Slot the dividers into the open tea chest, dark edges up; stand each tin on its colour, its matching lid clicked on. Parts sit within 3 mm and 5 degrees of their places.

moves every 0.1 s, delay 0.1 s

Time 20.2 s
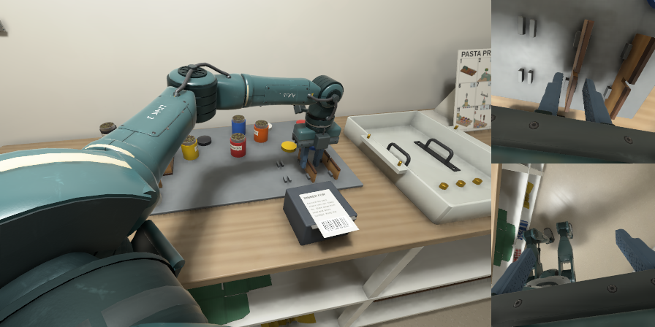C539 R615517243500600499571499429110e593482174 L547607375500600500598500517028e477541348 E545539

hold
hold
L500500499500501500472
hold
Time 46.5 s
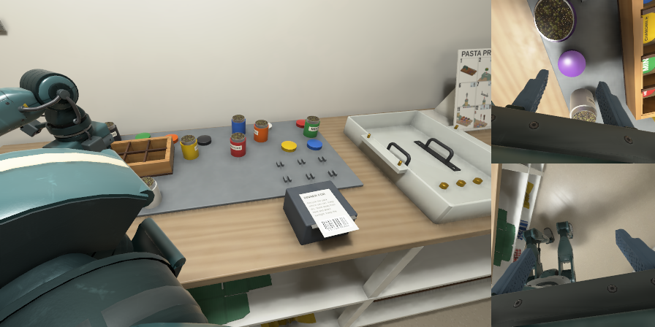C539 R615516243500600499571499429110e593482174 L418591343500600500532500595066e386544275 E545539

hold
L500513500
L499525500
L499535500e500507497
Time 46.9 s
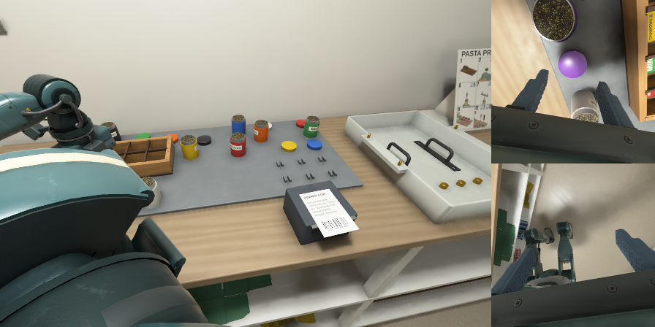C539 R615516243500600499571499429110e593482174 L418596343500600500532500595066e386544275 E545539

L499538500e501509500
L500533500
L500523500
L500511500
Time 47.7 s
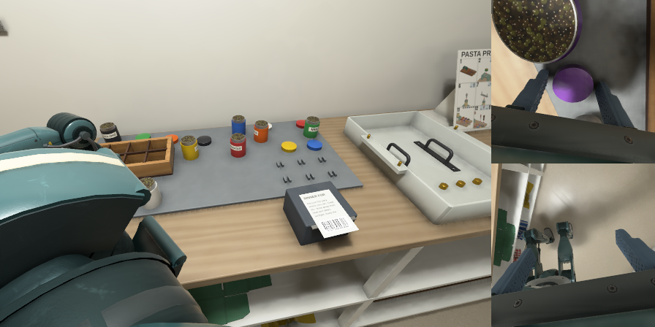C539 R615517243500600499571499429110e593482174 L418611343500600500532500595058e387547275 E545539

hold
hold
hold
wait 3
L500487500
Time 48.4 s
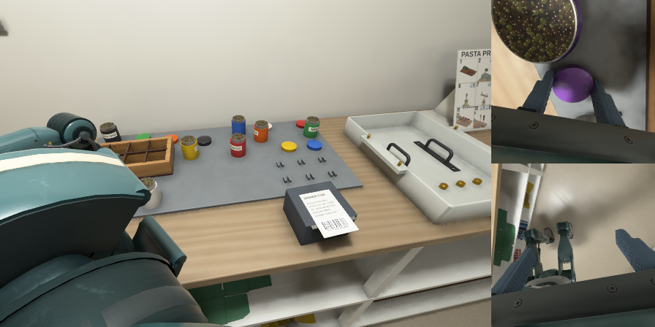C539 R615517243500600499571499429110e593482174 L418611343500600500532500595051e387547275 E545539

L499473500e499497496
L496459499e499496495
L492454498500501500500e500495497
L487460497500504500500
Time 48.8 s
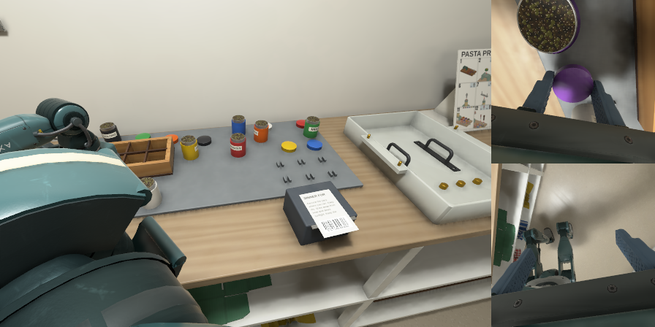C539 R615516243500600499571499429110e593482174 L417598343500600500532500595051e386545273 E545539

L482473497500508500500
L475487496500512500500
L469496495500514500500
L469501495500513500500
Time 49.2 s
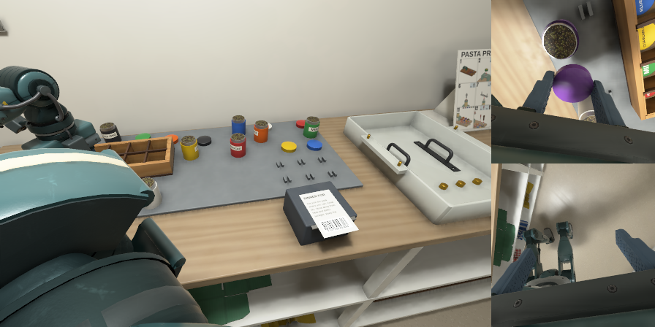C539 R615517243500600499571499429110e593482174 L408588341501600500544500590051e386544269 E545539

L473502496500511501500e501504491
Re500500500 L484501497500507501500e500503495
L494501499
L499500500
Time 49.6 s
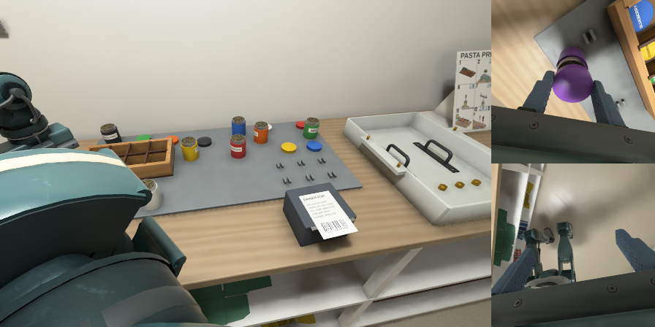C539 R615517243500600499571499429110e593482174 L399589339500600500556500583051e387544266 E545539

hold
L500501500
L500508501
L500515501499500500500
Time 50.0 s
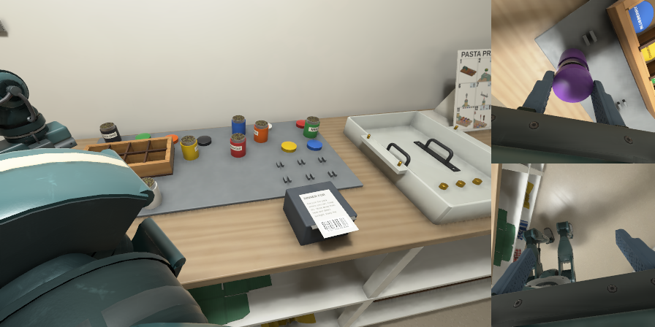C539 R615517243500600499571499429110e593482174 L399590340500600500556500583051e386544266 E545539

L500517500
L500516500
L500516500
L500516500
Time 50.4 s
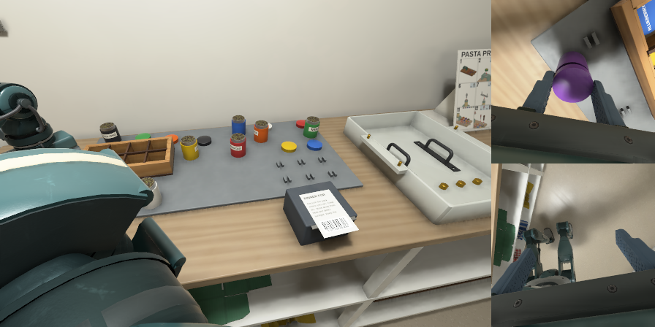C539 R615517243500600499571499429110e593482174 L399597340500600499556501583051e387545266 E545539

L500512500e500505498
Le500506500
hold
hold
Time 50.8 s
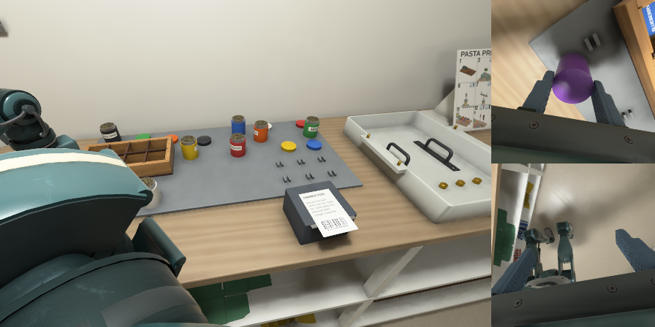C539 R615516243500600500571500429110e593482175 L399596340500600499555501583051e386545267 E545539

L500496500
L501480502
L504462510e499490513
Re501497500 L507452519e499480524
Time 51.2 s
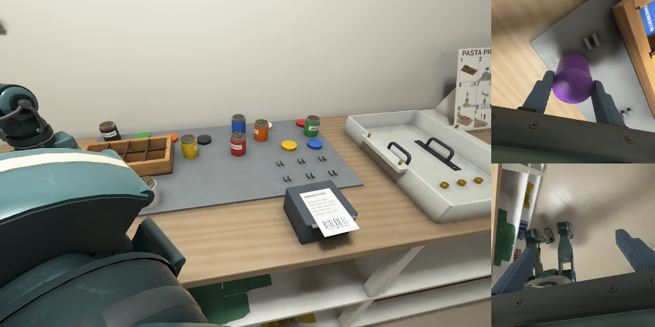C539 R615516243500600499571499430110e593481174 L399591340500600499556501583051e387543268 E545539

L511457532e501472537
L515468542e504470544
L518480550e508477550
L518489553501500500500
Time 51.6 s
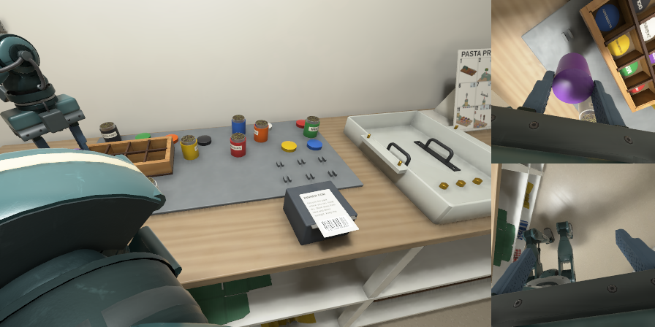C539 R615516243500600499571499429110e593482174 L405575357500600498556501583051e388533286 E545539

L519496555
L519500555
L519504554501500500500
L517508551
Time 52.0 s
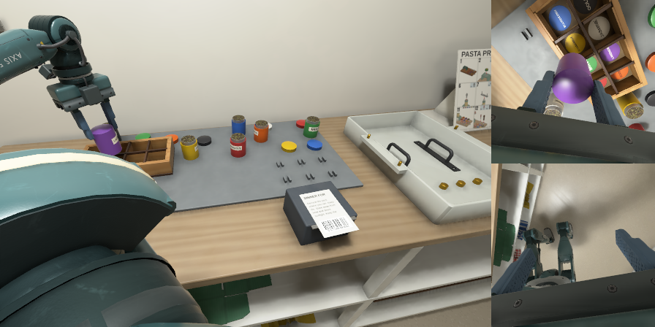C539 R615517243500600499571499429110e593482174 L413575380501600499555501583051e396533308 E545539

L513513540
L508516526
L503510513
L500504504
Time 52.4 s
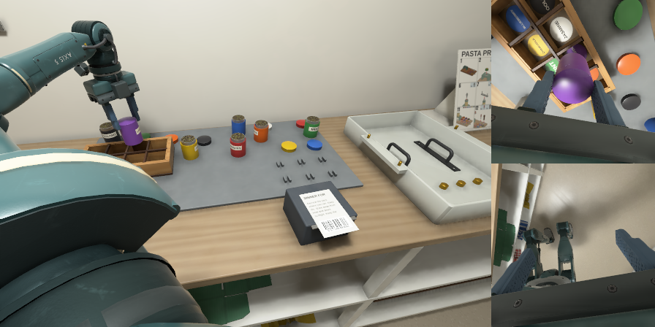C539 R615517243500600499571499429110e593482174 L417580392500600499555500583051e403536319 E545539

hold
hold
hold
L500505500
L499511501
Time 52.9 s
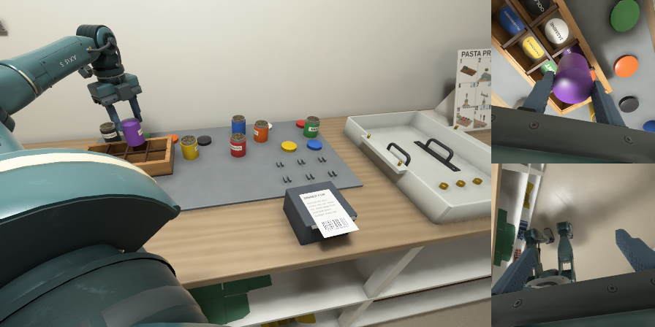C539 R615517243500600499571499429110e593482174 L417581392500600500555500583051e402536319 E545539

L499514501
L500515500
L500519500
L500523500
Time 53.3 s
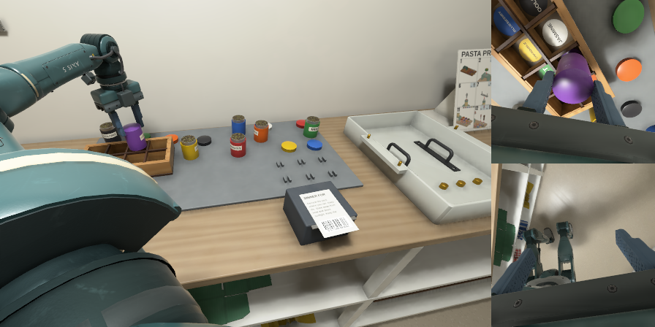C539 R615517243500600499571499429110e593482174 L417587392500600500556500583051e402535319 E545539

L500522500
L500516500
L500508500
L500503500
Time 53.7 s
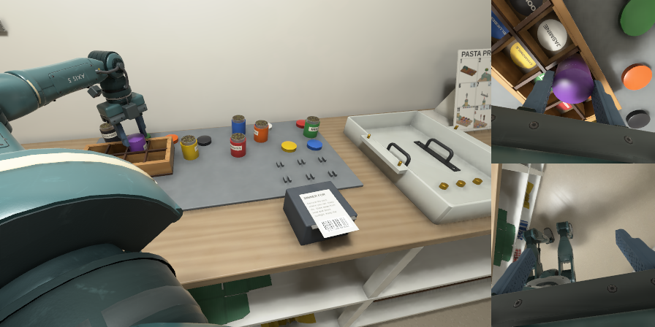C539 R615517243500600499571499429110e593482174 L417595392500600500556500583051e402535319 E545539

hold
hold
L499500500499500500510
hold
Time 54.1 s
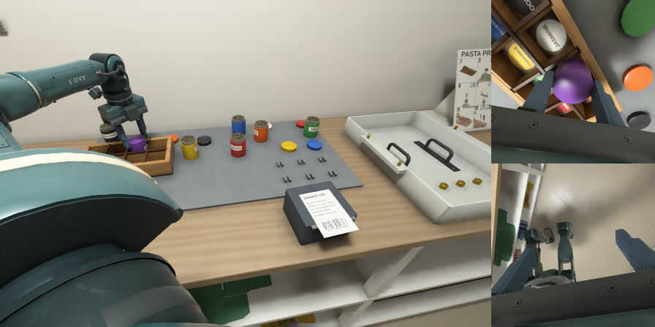C539 R615517243500600499571499429110e593482174 L417595392500600499556501583057e402536319 E545539

hold
hold
L501495500
L502485500
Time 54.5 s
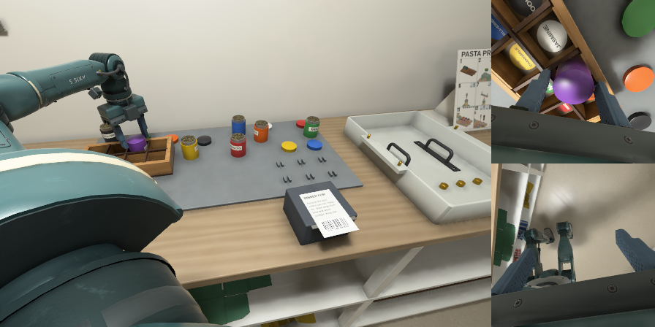C539 R615517243500600499571499429110e593482174 L417595392500600499556501583061e403536319 E545539

L510480505501497502505
L522485511502493506500
L534493517503489509500
L539498520503487511500
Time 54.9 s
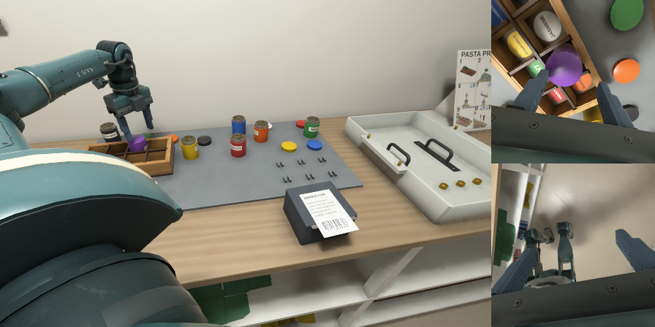C539 R615517243500600499571499429110e593482174 L425588396493600501548502588066e406537324 E545539

L541500522504486511500
L542500522504486511500
L543500522503487510500e541511531
L544500521503489509500e547509530
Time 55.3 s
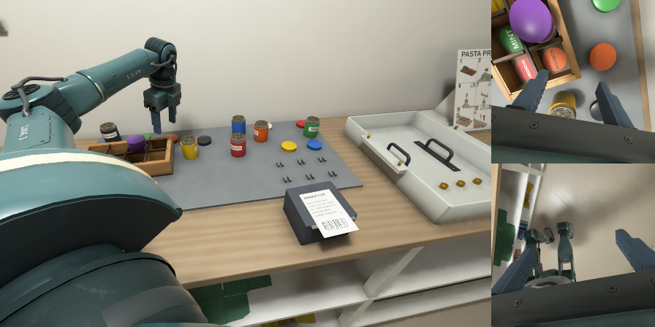C539 R615517243500600499571499430110e593482174 L442589405477597503529504596066e421544337 E545539

L544500522503489509500e551507526
L542503520503489510500
L535504517504489510500
L523506512503490509500
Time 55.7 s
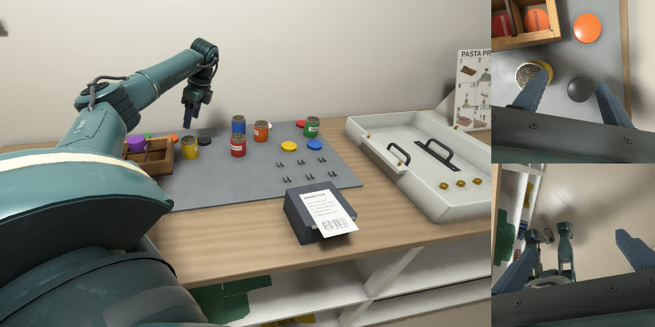C539 R615517243500600499571499429110e593482174 L459589414463593503513502599066e443546346 E545539

L512506506502492506500
hold
hold
hold
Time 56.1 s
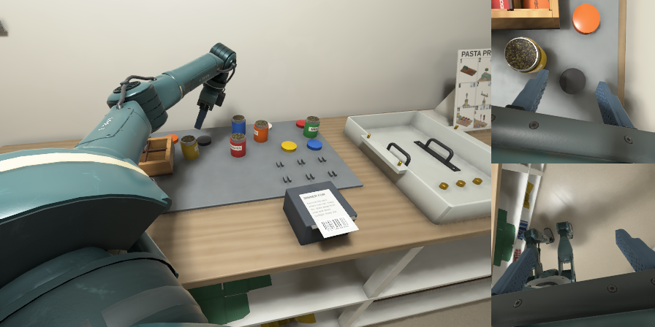C539 R615517243500600499571499429110e593482174 L462590415458591502506500600066e450546348 E545539

L500501501
L500503501
L500512503
L501524505501500501500
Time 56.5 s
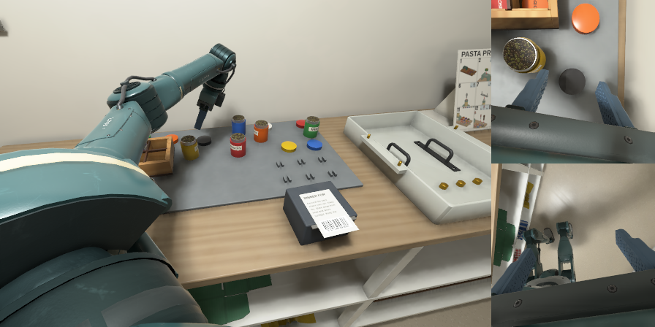C539 R615517243500600499571499429110e593482174 L462592416458591502506500600066e451547348 E545539

L501535505
L500539503
L500533501
L501524500
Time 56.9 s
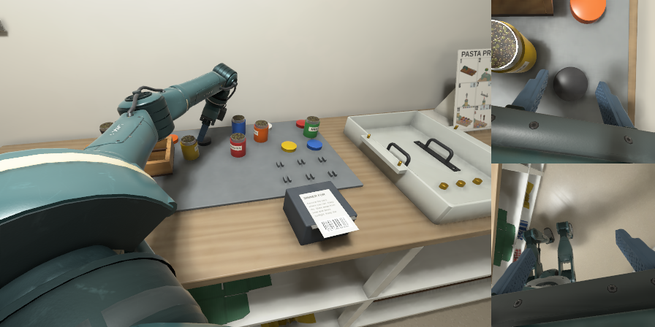C539 R615517243500600499571499429110e593482174 L463607417457590503506500600066e454552348 E545539

L500512500
hold
hold
L500500500500500500474
hold
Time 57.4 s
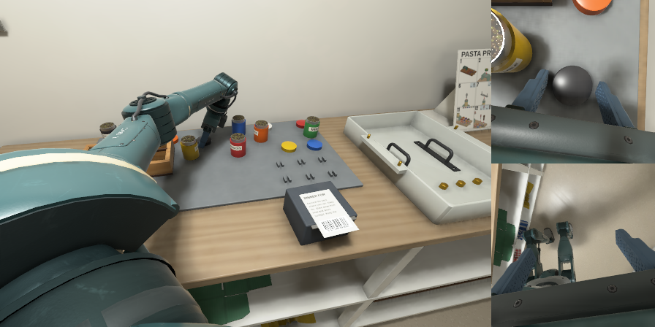C539 R615517243500600499571499429110e593482174 L463610417457590503506500600061e454553348 E545539

hold
hold
hold
hold
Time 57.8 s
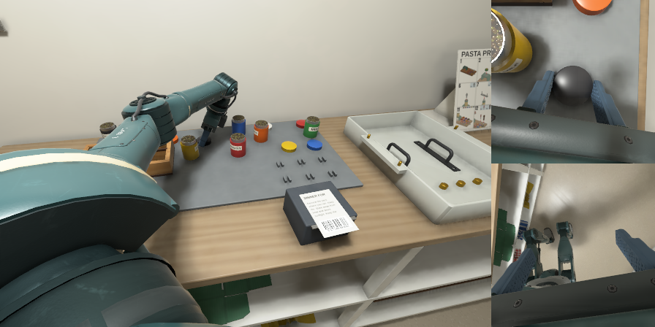C539 R615517243500600499571499429110e593482174 L463610417457590503506500600051e454553348 E545539

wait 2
L499486500
L496472500
L486460500500502499500
L474458500500504500500
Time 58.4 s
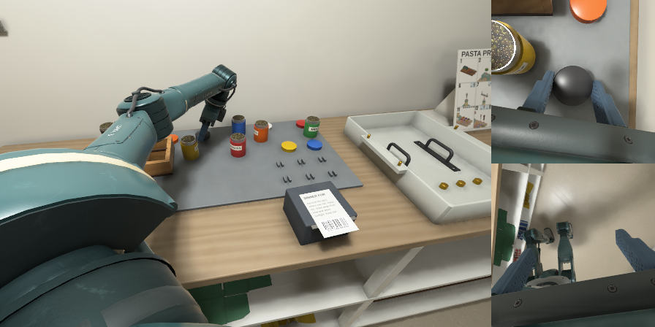C539 R615517243500600499571499429110e593482174 L459598417458591504508499600051e450550348 E545539

L462464500500510500500
L454474501500515500500
L447484501500517500500
L445491501500516500500
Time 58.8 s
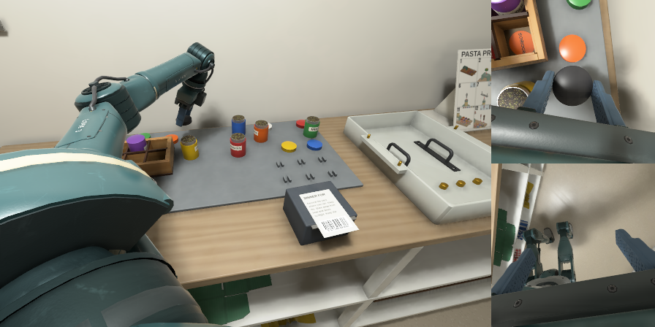C539 R615517243500600499571499429110e593482174 L442588418459591511525499597051e434545343 E545539

L444496500500516500500
L444499500500515500500
L443500500500515500500
L443500501500515500500
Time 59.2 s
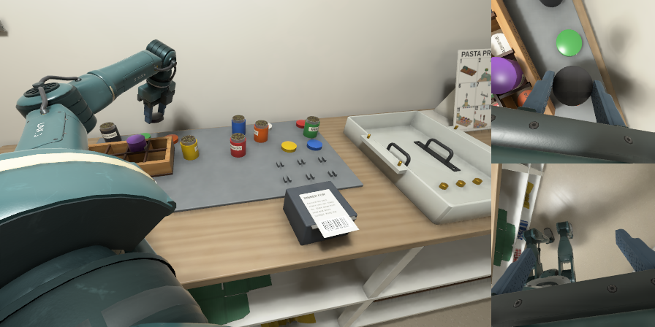C539 R615517243500600499571499429110e593482174 L419587418463591519546500589051e418542335 E545539

L444500501500515500500
L444500500501513501500
L444500500501512501500
L445501500500512500500
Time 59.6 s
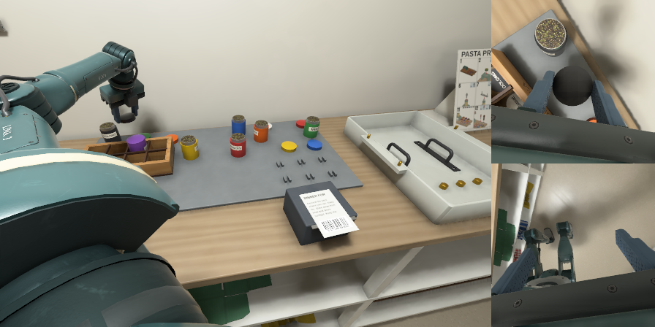C539 R615517243500600499571499429110e593482174 L395587418467591527563500578051e410540328 E545539

L455502500500513500500
L467503500501513501500
L483502500501509501500
hold
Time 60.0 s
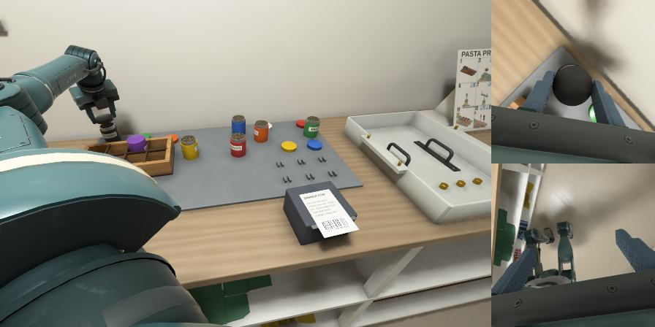C539 R615517243500600499571499429110e593482174 L381588418472590532575500567051e408539326 E545539

L500500501
hold
hold
L501506501499500500500
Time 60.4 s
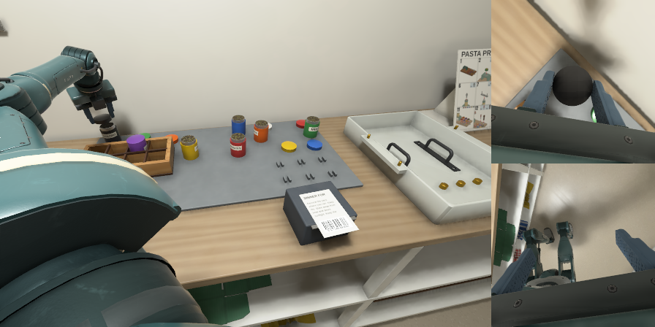C539 R615517243500600499571499429110e593482174 L381588418472590532575500566051e408539326 E545539

L502513503
L502515503
L501513501
L500512500
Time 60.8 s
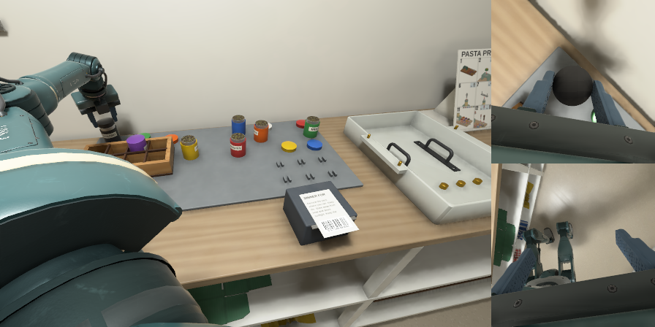C539 R615517243500600499571499429110e593482174 L381594419472591531575501566051e410540328 E545539

L500512500
L500513500
L500514500
L500515500
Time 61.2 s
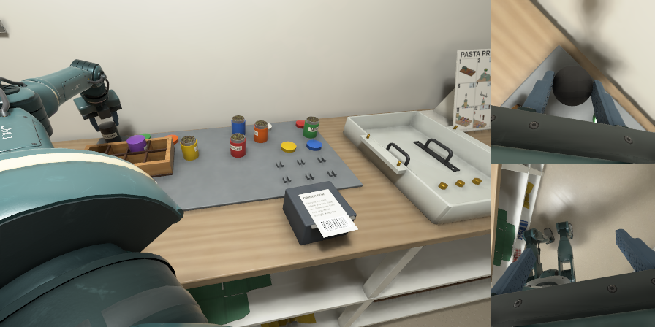C539 R615517243500600500571500429110e593482175 L381596419471590533575500566051e409540328 E545539

hold
hold
hold
L500501501
L500488500
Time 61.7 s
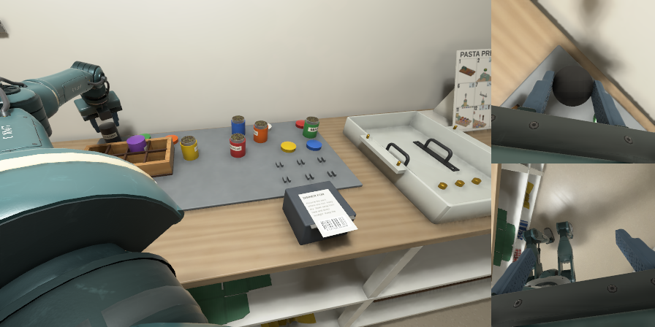C539 R615517243500600499571500429110e593482175 L381596419471590532575500566051e410540328 E545539

L501469497
L502454491
L503453481500498500500
L504461472500495500500e478493476
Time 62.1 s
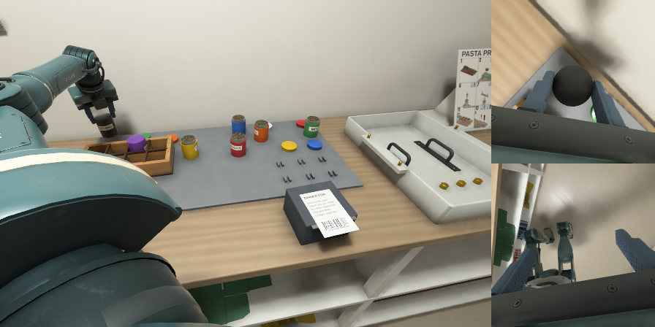C539 R615516243500600499571499429110e593482174 L382581415472591531574500567051e406537324 E545539

L506473462500491500500
L508486454500487499500
L508499450499487500500
L508507452499488500500
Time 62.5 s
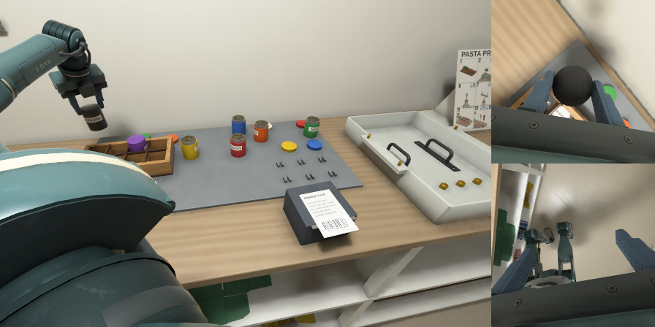C539 R615517243500600499571499429110e593482174 L384574400468591528565500576051e396534309 E545539

L507514464499491499500
L505517478500494499500
L503513490
hold
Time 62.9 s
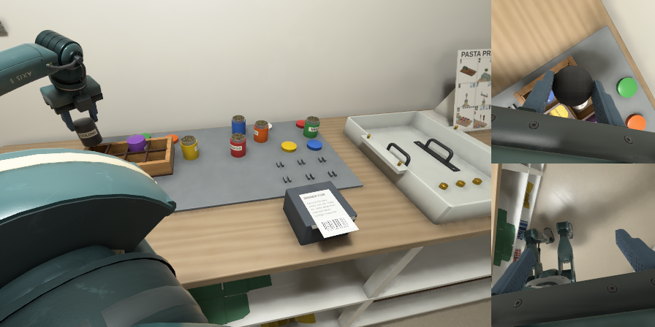C539 R615517243500600499571499429110e593482174 L387579387465591524556500583051e392533300 E545539

hold
hold
L499506500
L499513500
L499515499e499505499
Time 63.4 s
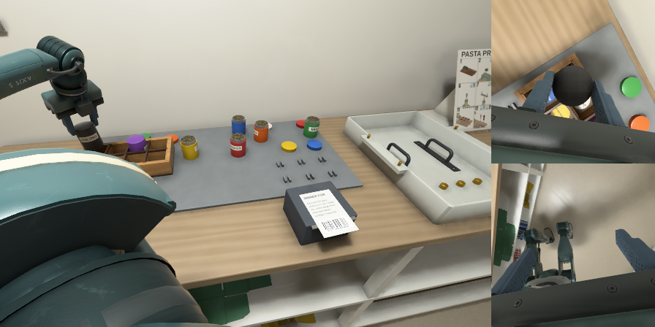C539 R615517243500600499571499429110e593482174 L387582387465591524556500583051e392533300 E545539

L500515500
L500519500
L500524500
L500522500
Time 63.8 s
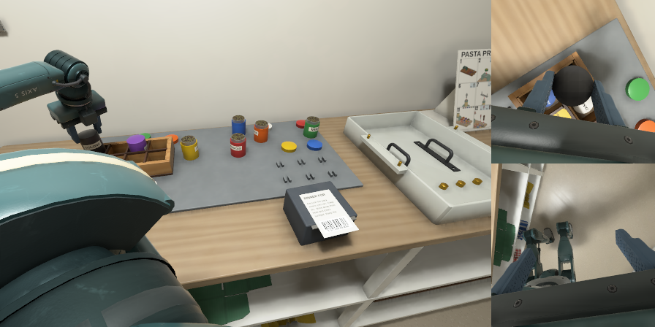C539 R615517243500600499571499429110e593482174 L386589387465591524556500583051e392534300 E545539

L500517500
L500509500500499500500
hold
L500501500
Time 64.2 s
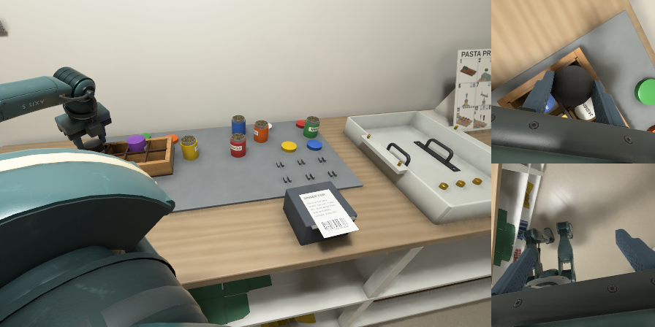C539 R615517243500600499571499429110e593482174 L386595387465591524555500583051e392534301 E545539

hold
L500501500500500499510
hold
hold
hold
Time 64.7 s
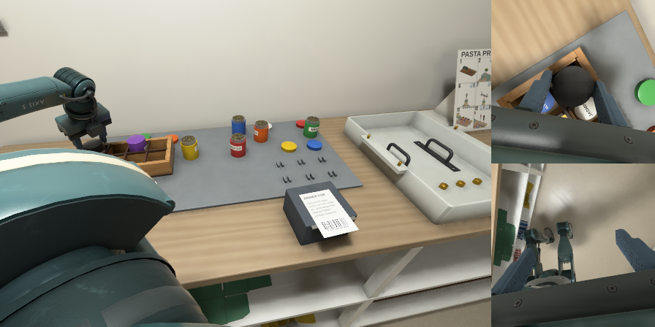C539 R615517243500600499571499429110e593482174 L387595387466591523555499583061e392534300 E545539

L500498500
L500489500
L500481500500501500505
L503482504499505500500e500502500
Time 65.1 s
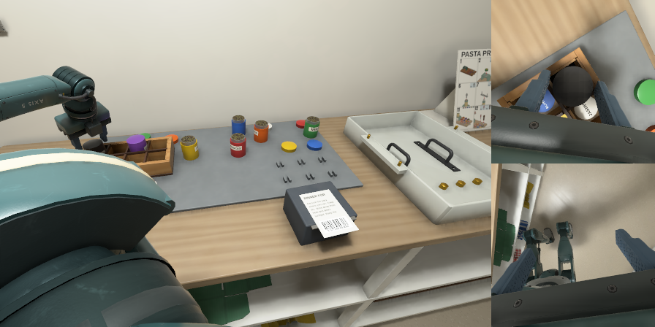C539 R615517243500600499571499429110e593482174 L387592387466591524555499583062e392534300 E545539

L507490510498510499500
L516496525497514497500
L524499537496516497500
L530500546497516497500
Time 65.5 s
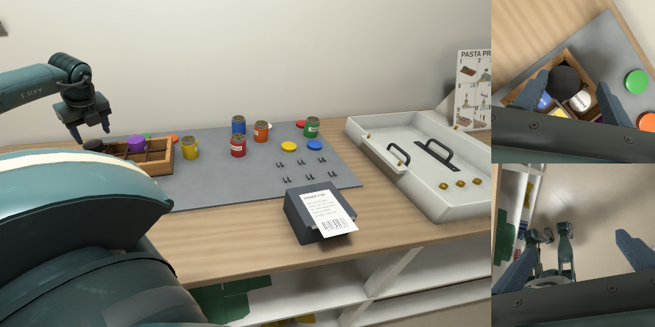C539 R615517243500600499571499429110e593482174 L391588394472593525567500574066e395535308 E545539

L531501548497514498500
L530502547497515497500
L528505543497516497500
L521507532497515497500
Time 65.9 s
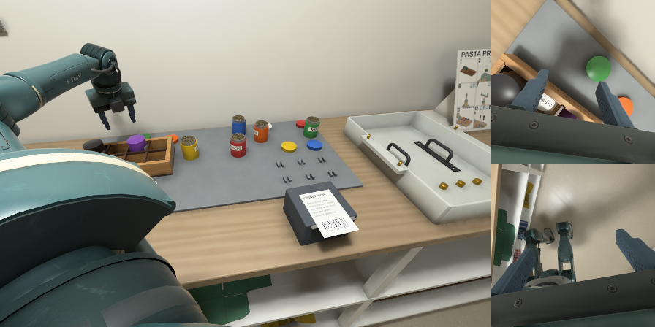C539 R615517243500600499571499429110e593482174 L405589415483595525583500555066e408539326 E545539

L514508520498513498500
L506505509499508499500
hold
L500500501
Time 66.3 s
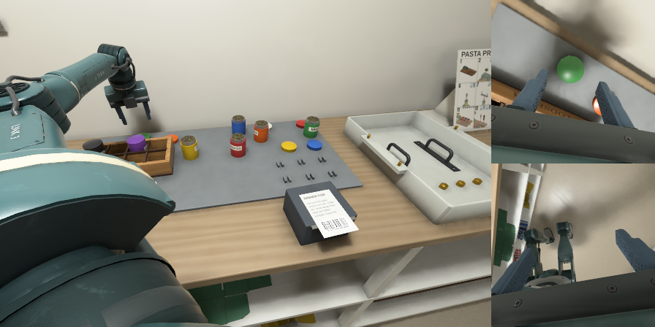C539 R615517243500600499571499429110e593482174 L409591420488596524590500544066e414541332 E545539

hold
hold
L496511503
L494523506
L495535506
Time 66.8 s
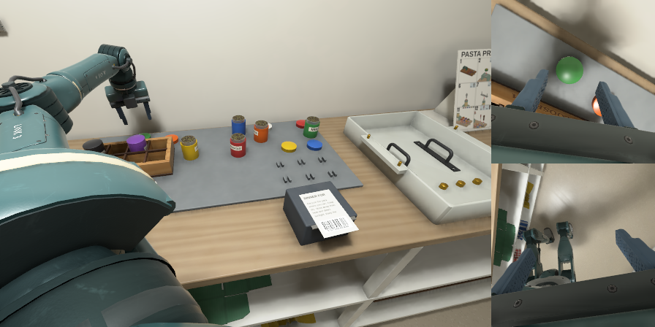C539 R615517243500600499571499429110e593482174 L408594421488596525590500544066e416542333 E545539

L498539503
L499533500
L500523500
L500512500
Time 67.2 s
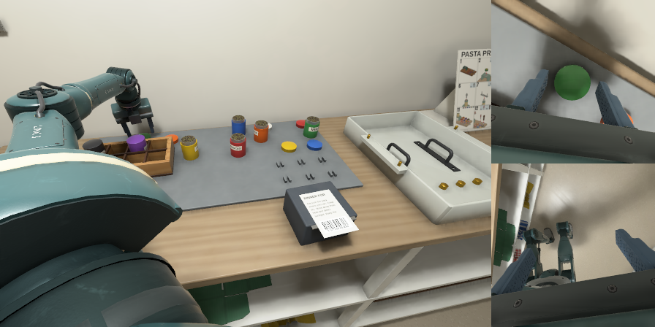C539 R615517243500600499571499429110e593482174 L407609422488596525590500544066e418545334 E545539

hold
hold
L500499500500500501474
hold
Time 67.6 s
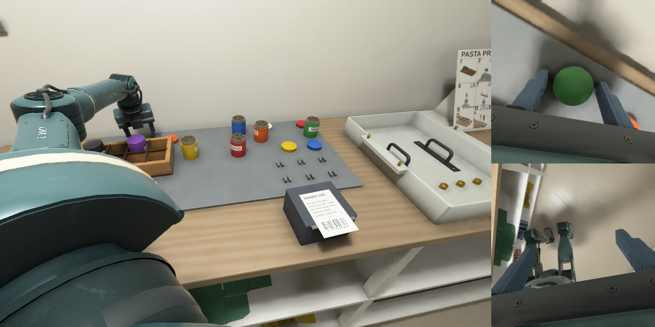C539 R615517243500600499571499429110e593482174 L407610422488596525590500544065e418545335 E545539

hold
hold
hold
hold
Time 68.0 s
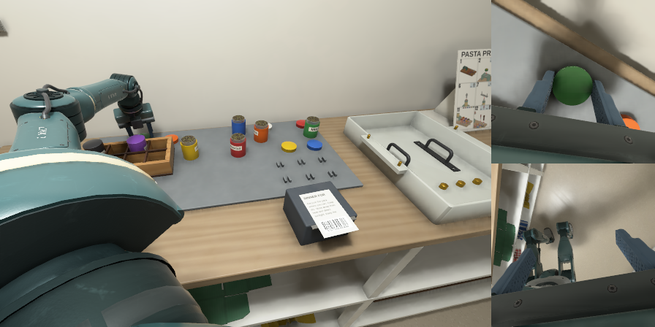C539 R615517243500600499571499429110e593482174 L407610422487596525590501544051e418545335 E545539

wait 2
L501487500
L504473500
L514461499
L525458499
